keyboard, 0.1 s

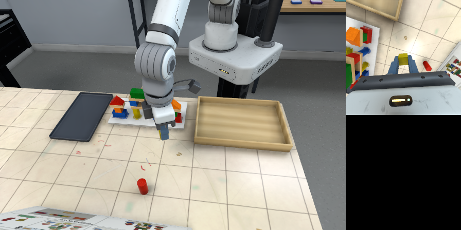R -47 454 388, 0 100 0, 26 0 -96, 24. Base. Camera 566, -3 71 71, 100 4 0

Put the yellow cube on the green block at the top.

> a6 r12 w18 e3 x24
